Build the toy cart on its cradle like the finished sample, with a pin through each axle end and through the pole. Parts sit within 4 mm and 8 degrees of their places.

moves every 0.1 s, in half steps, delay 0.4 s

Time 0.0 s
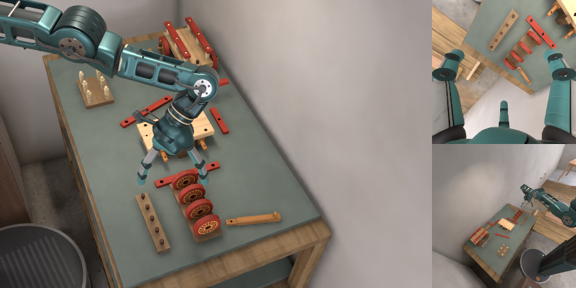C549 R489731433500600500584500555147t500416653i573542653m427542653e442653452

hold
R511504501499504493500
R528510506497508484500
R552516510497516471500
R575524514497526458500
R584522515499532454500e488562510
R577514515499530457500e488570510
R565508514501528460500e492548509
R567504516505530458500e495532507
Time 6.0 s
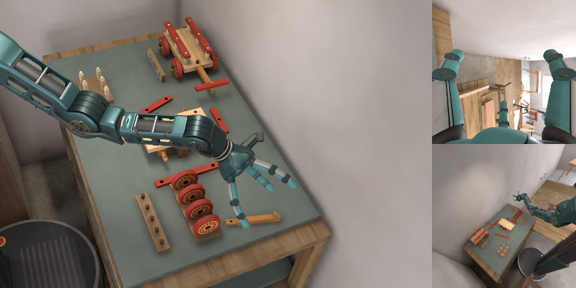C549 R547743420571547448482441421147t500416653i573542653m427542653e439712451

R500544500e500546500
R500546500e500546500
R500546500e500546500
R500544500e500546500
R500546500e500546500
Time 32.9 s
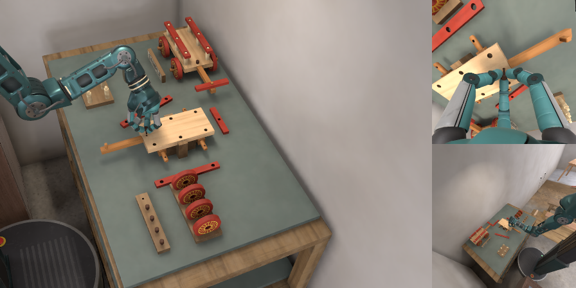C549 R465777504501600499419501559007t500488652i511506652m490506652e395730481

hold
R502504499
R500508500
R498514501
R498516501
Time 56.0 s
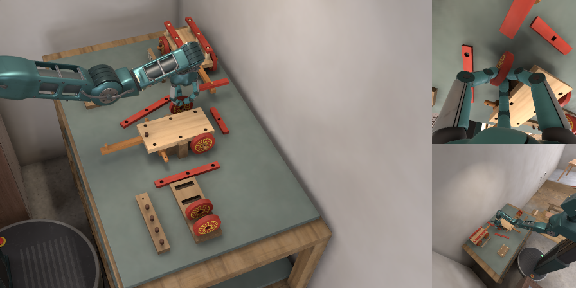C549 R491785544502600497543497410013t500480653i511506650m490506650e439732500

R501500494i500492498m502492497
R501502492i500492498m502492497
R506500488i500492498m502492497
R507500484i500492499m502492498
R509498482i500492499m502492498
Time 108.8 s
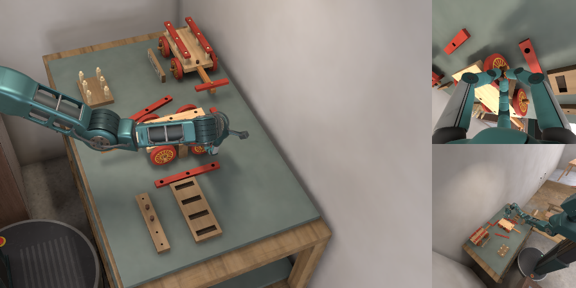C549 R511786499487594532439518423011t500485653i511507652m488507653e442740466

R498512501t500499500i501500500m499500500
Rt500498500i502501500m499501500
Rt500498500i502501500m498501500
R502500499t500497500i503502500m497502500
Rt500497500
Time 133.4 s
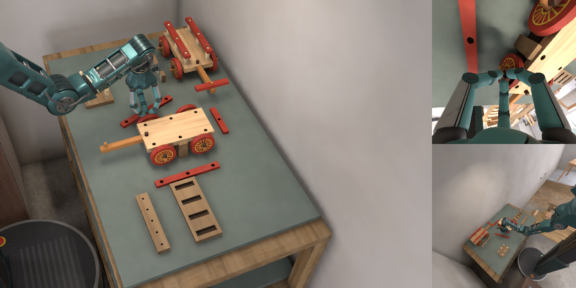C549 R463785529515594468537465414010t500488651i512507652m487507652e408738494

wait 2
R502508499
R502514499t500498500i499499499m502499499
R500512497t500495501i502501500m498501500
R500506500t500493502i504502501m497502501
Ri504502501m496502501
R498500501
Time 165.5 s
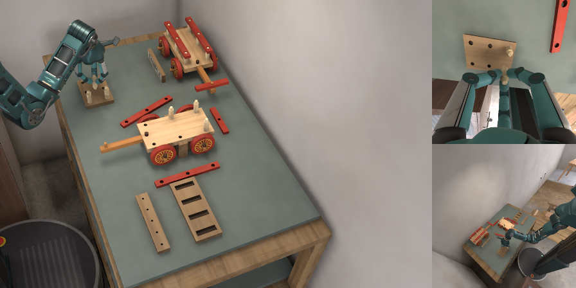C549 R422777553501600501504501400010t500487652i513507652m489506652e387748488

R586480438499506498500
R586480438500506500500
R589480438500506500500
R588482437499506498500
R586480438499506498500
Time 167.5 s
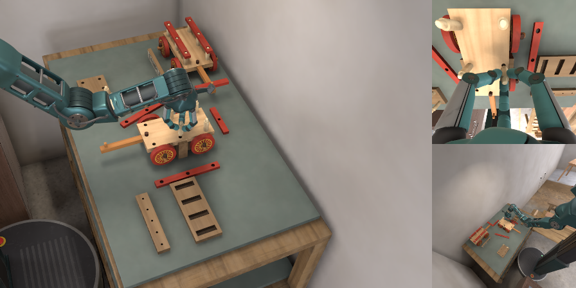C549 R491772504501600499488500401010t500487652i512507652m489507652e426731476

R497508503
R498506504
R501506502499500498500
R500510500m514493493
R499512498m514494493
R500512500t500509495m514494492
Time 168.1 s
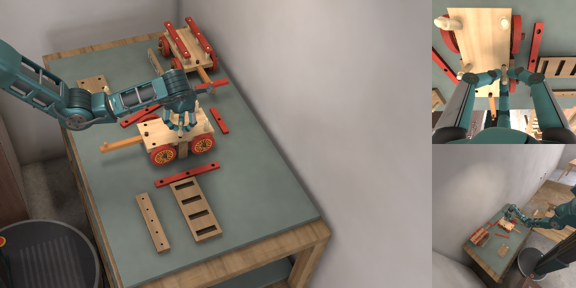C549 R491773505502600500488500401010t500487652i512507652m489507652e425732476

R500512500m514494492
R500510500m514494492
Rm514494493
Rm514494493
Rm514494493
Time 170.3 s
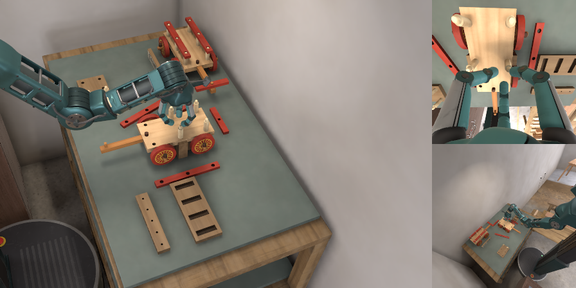C549 R486767509503600500491500400025t500479652i518510652m482510653e421734479

R416518568501494502500
R419516568501494502500
R417516569501492502500
R417516569500492503500
R417516569500494503500
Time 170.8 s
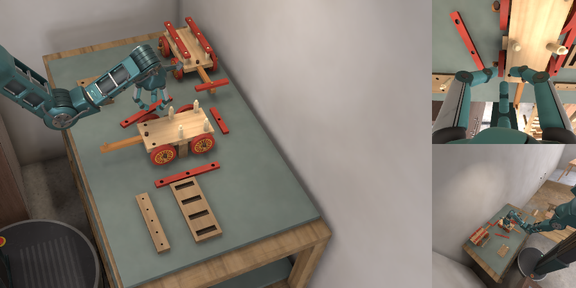C549 R465771526502600500497500400025t500479652i518510652m482510653e407742484

R419514568501494502500
R419516568501494502500
R419516568501494502500
R431518558501494502500
R453524538
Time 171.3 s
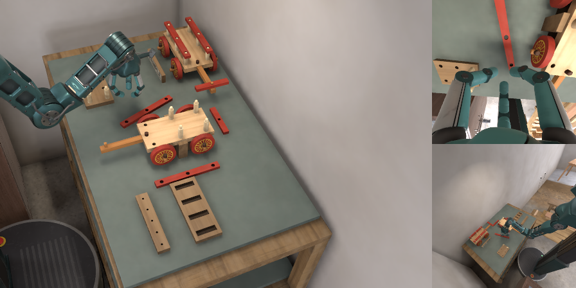C549 R444775544501600499502499400025t500479652i518510652m482510653e396745489

R477524519
R492514506
hold
hold
R500512500
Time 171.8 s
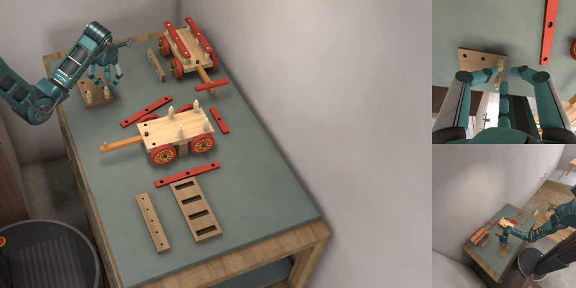C549 R427780558500600500507500400025t500479652i518510652m482510653e390746491

R500524500t500502501i498499500m503498500
R500534500t500504501i496497500m505497500
R503534500t500505500
R502532499t500506500i495497500m505497500
R500528500t500506500i495497500m505497500
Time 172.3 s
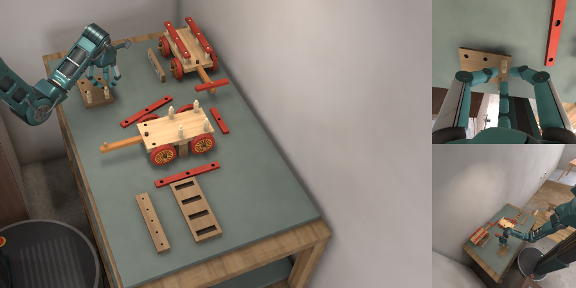C549 R426783558500600500507500400025t500479652i518510652m482510653e389746491

R499518498t500505500i495497500m505497500
Rt500503498i496498498m504497497
Rt500506496i491495494m510494493
Rt500510494i486492491m514492491
Rt500511494i486492491
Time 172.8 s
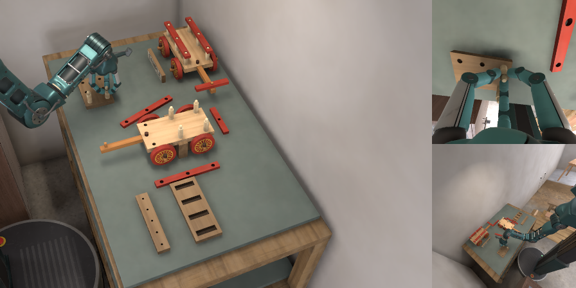C549 R427791558500600500507500400012t500486653i513508653m487507654e388747489

hold
R500496500
R501478502t500510495
R503460497
R522452477500506500500
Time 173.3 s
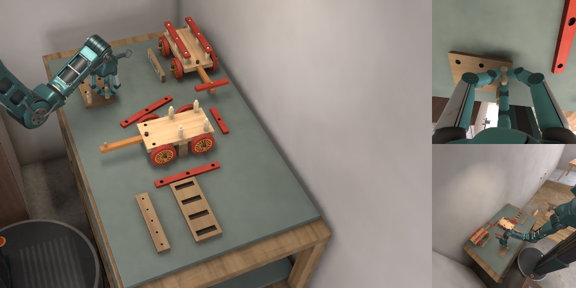C549 R427791558500600500507500400010t500486652i512507652m489506652e388747489

R544454449500512500500
R562462427500518500500
R567470418500520500500
R570474415497520500500
R572474417497520500500
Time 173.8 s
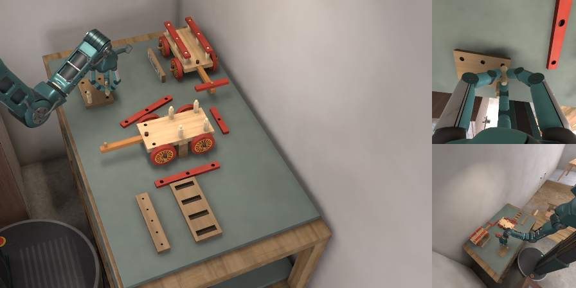C549 R429783555500600500504500400010t500486652i512507652m489506652e390747489

R571474419497520500500
R571474419500520500500
R571472419500520500500
R567476420499518498500
R548494441497514500500
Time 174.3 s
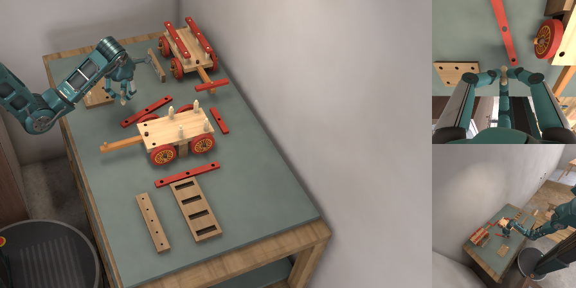C549 R447776534500600500487500401010t500486652i512507652m489506652e396746483

R531510465
R514512486499504498500
hold
hold
hold
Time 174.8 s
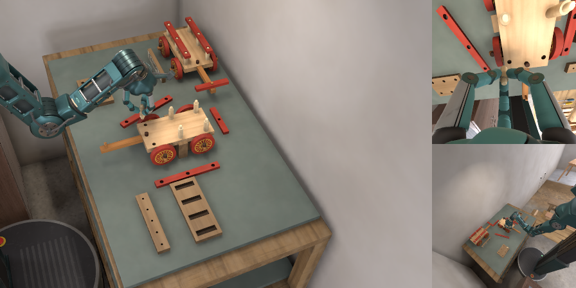C549 R462771516500600500472500404010t500486652i512507652m489506652e403744479

hold
hold
R497504500
R496508501
R496510501
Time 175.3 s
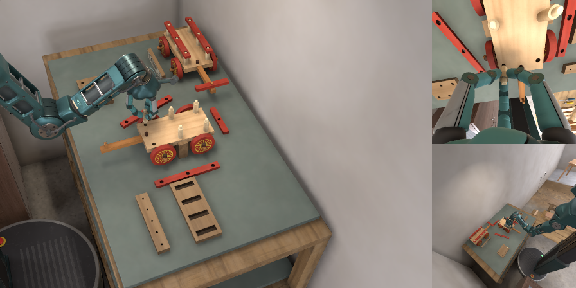C549 R464772515501600499471500404010t500486652i512507652m489506652e403745478

hold
R500506500
R500508500
R500512500
R500512500
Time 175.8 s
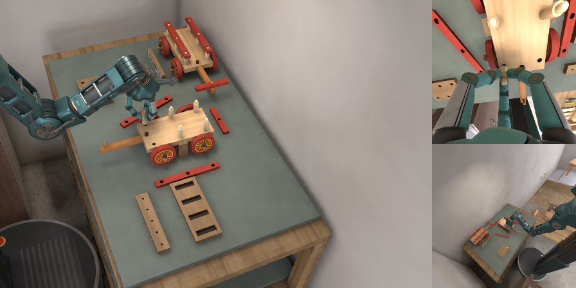C549 R463774515501600499471500404010t500486652i512507652m489506652e402745478

R500514500
R500512500
hold
hold
R499502498501498502500t500509496i489493494m511493494
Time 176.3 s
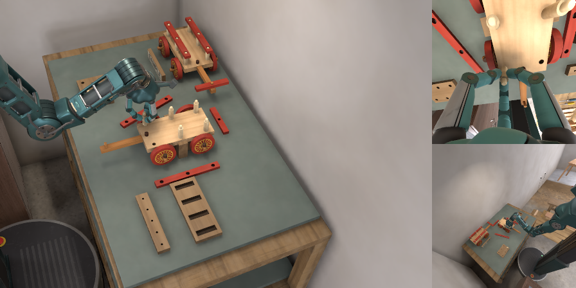C549 R463777515501600499471500404010t500486652i512507652m489506652e401746478

Rt500504499i495497498m505497498
Rt500499500i501500500m499500500
R500502500498498501500
Rt500498500i501501500m499501500
R500498500t500498500i502501500m498501500
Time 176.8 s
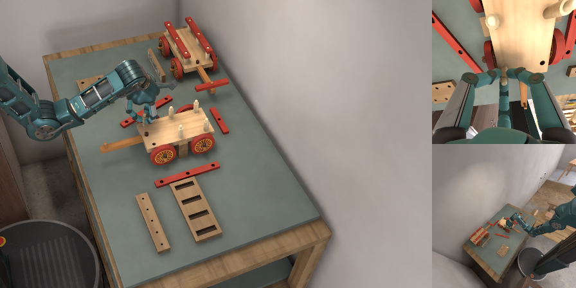C549 R463777515501600500472500404010t500486652i512507652m489507652e401746477

R500480500t500496500i504502500m496503500
R498458501t500498500i502501500m497502500
R491438508t500497500i503502500m496502500
R477436519500498500500
R450464537500496500500t500498500m498501500
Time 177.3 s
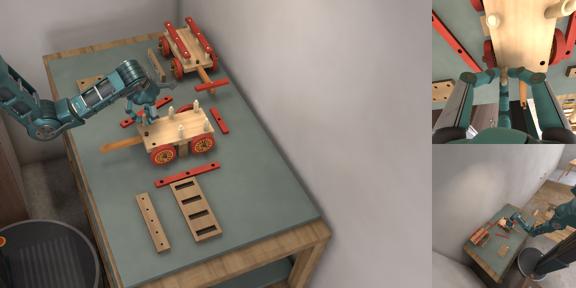C549 R463776515500600499473499404017t500482653i515509652m486508653e401745478

R427500556500492500500
R411522564500490500500
R410526567500490500500
R409528566501492502500
R412528566501492502500
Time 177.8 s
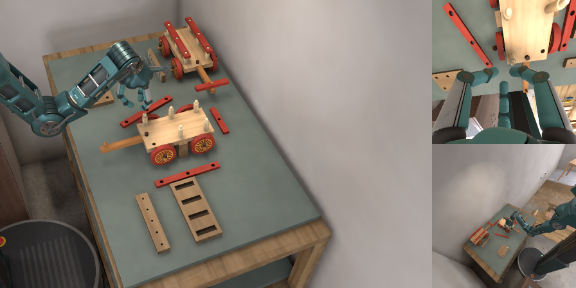C549 R454766522500600500476500403025t500479653i518510652m482510653e400745481

R412528566500492500500
R413526565500492500500
R413526565501490502500
R418526561501490502500
R440530543
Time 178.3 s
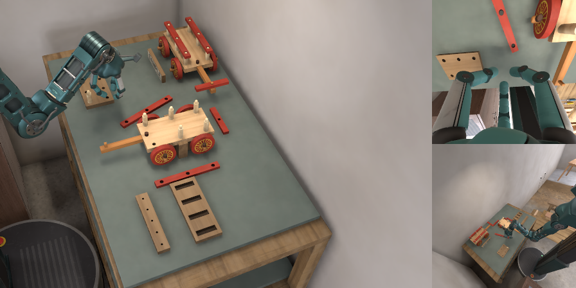C549 R431773539501600499483499401025t500479653i518510653m482510653e387749482

R464530526
R485522510503498500500
R497508503
hold
hold
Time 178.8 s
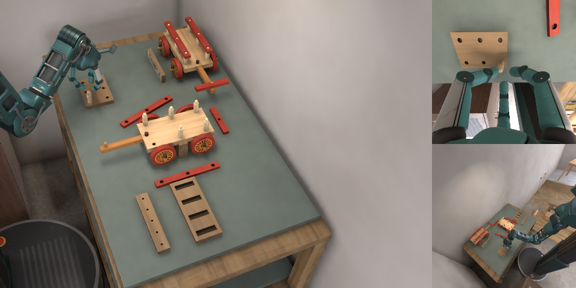C549 R413780552500600499489499401025t500479653i518510653m482510653e380750483

R500510500
R500522500t500503500i498499500m503498500
R502532499t500505500i496497500m505497500
R502534499t500505500
R500532500t500505500i495497500m505497500
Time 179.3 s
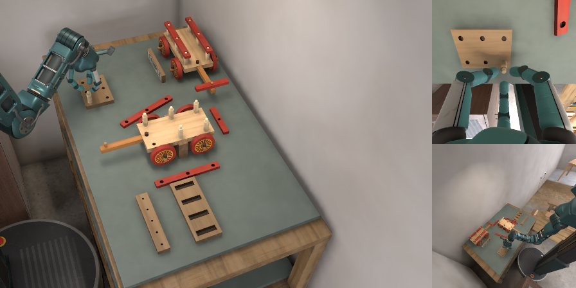C549 R413782552500600500490500401025t500479653i518510653m482510653e380750482

R500526500t500505500i495497500m505497500
R500516500t500503500i498499500m503498500
Rt500504498i495497497m506497497
Rt500507495i489494493m511493492
R500500500t500510494i486492491m515491490
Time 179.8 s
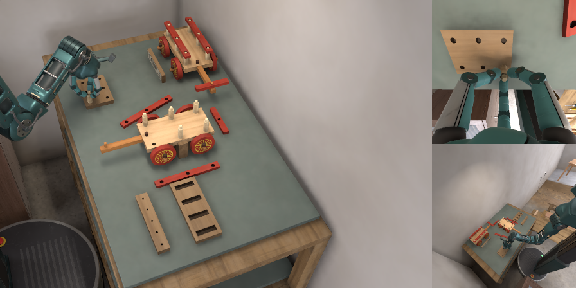C549 R413790552500600500490500401013t500485653i513508653m487507653e378750480

Rm514492491
hold
R500496500
R503480497500502500500
R512462490
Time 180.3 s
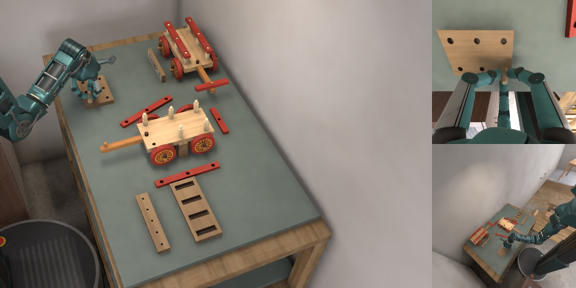C549 R413791552500600500490500401010t500487652i512507652m488507652e378750480

R538456464500506500500
R563462439498512501500
R578466424498514501500
R581466422500514500500
R581466422499514498500
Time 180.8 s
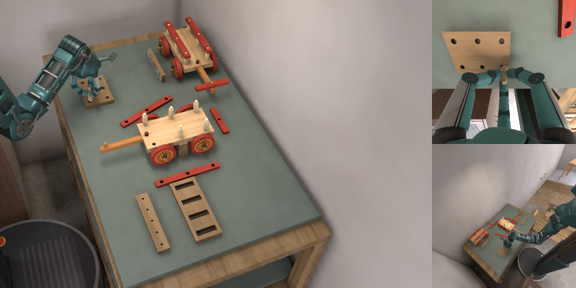C549 R416785549501600501488501401010t500487652i512507652m488507652e379750480

R582466421497514500500
R581466422497514500500
R581466422499514498500
R582466421499516498500
R581466422500516500500
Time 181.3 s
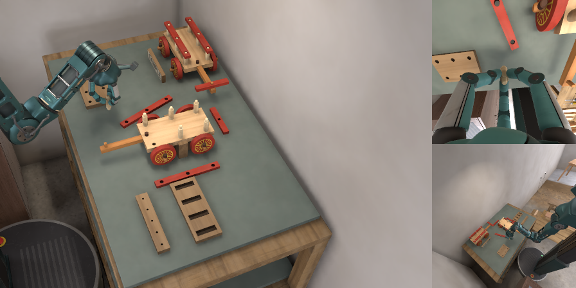C549 R437776529500600500476500403010t500487652i512507652m488507652e386750478

R581464422498514501500
R581468425497514500500
R578488427499514498500
R570514434499512498500
R546536455500508500500
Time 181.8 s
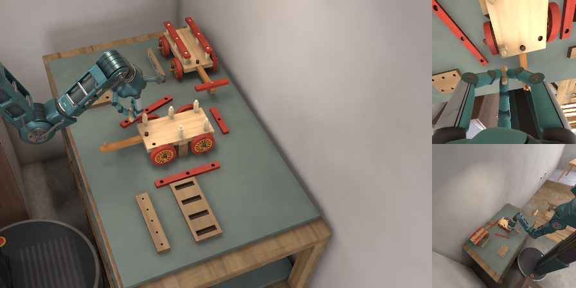C549 R457767509500600500463500407010t500487652i512507652m488507652e399746476

R519542482
R500532497
R498512501499500498500
hold
hold
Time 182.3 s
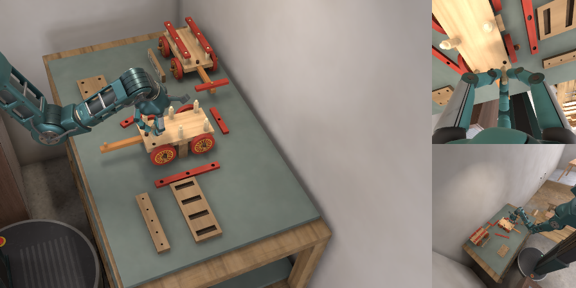C549 R472771496500600500455500411010t500487652i512507652m488507652e406744472

hold
R500502500499500498500
R500504500496500498500
R500504503496500498500
R500504503
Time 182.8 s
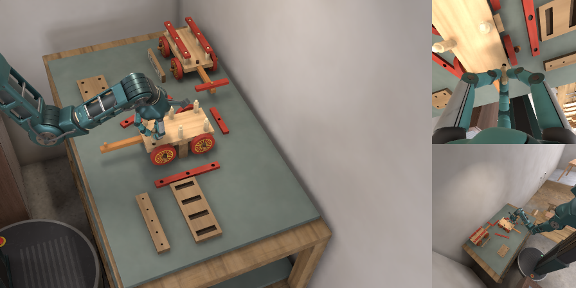C549 R472772496500600500455500411010t500487652i512507652m488507652e405744472

R500504500499500498500
R500504500
R500506500
R500510500
R500512500
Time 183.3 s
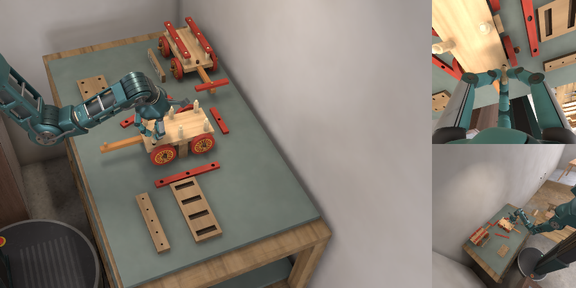C549 R472773496502600497455498411010t500487652i512507652m488507652e405745472

R500512500
R500512500
R500508500
hold
hold
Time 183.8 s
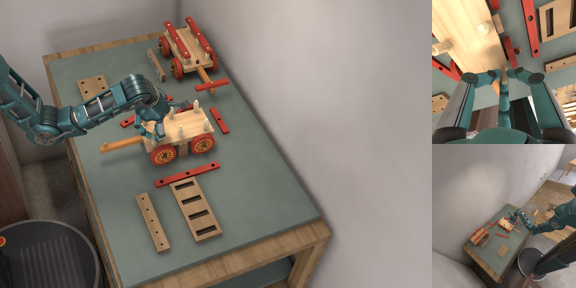C549 R472776496502600497455498411010t500487652i512507652m488507652e404745472

R500500500
hold
Rt500505498i493496497m507496496
R500500500500498500500t500499500i499500500m501500500
Ri501500500m499500500
Rt500498500i501501500m499501500
Ri502501499m498501499
Rt500497500i502501500
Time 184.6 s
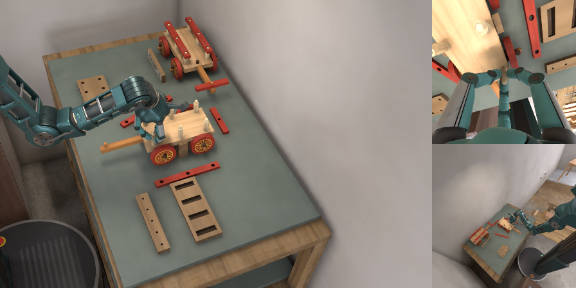C549 R472777496502600497455498411011t500486652i512507652m488507652e403745472

R500490500t500496500i504502500m496502500
R500472500
R500450503t500495500i504503500m495503500
R499434511500498500500t500491500i508505500m492505500
R493442536500496500500t500490500i508505500m491505500
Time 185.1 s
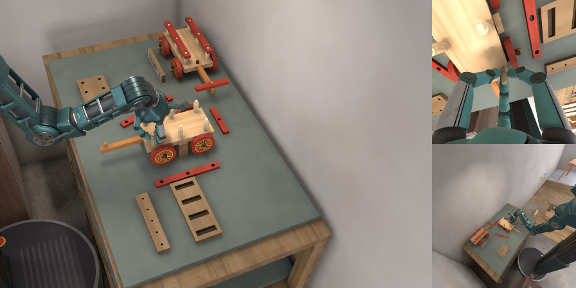C549 R472777496502600497456498410017t500483652i515509652m486508652e403745472

R485468571501494502500
R478496597501492502500
R476508607501490502500
R476512607501490502500
R478512603501490502500
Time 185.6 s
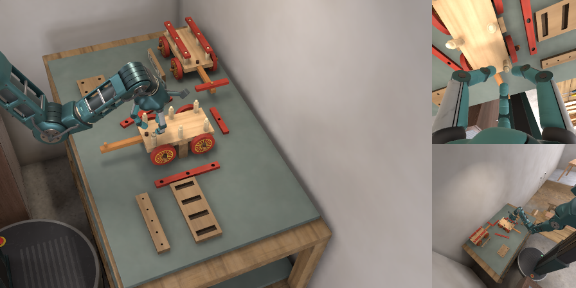C549 R471764501502600498458499409039t500471652i524514652m476514652e408743476

R479514602503492500500
R479520602503492500500
R479538592503492500500
R482562576503492500500
R489584550
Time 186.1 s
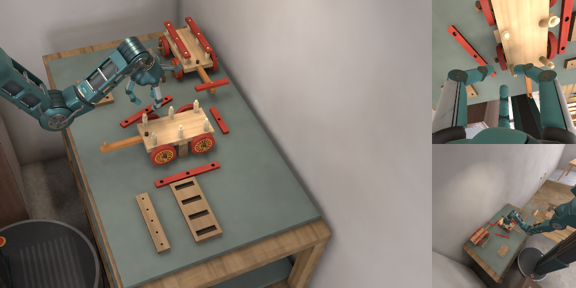C549 R465766527501600498465498406043t500470652i526515652m474515652e407741487

R494598525
R498590507
R499570498
R500542497
R502518499
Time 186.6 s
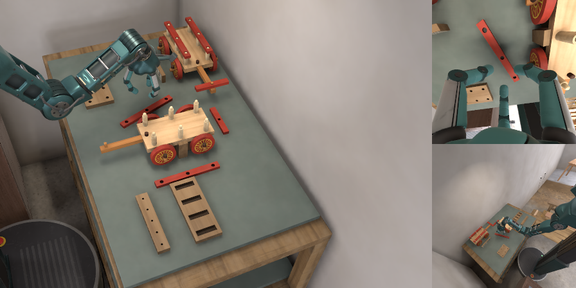C549 R461781547500600499470499404043t500470652i526515652m474515652e404741492

hold
hold
R500514500500498500500
R500528503500496500500t500502500i498499500m502499500
R500536503t500504500i496498500m504498500
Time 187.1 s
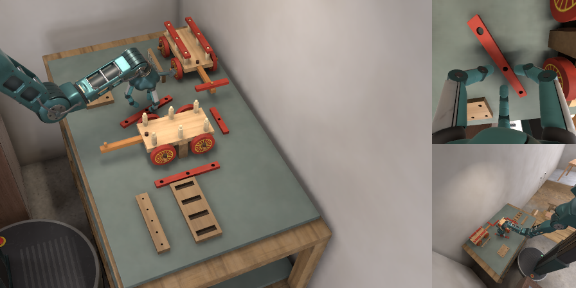C549 R461793547501600500470500405043t500470652i526515652m474515652e403742491

R500532503t500504500
R500520500t500504500i496498500m504498500
Rt500504500i496498500m504498500
Rt500504500i496498500m504498500
Rt500502500i501500500m504498500
